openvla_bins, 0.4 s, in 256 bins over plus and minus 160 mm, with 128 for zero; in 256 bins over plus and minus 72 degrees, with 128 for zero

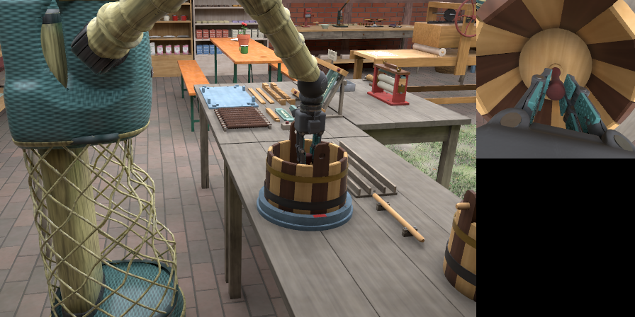R 213 -2 1388, -1 93 36, 98 -6 17, 26. Base. Camera 666, 1 -93 -36

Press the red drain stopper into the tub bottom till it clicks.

128 126 127 128 128 128 0 128 128 128
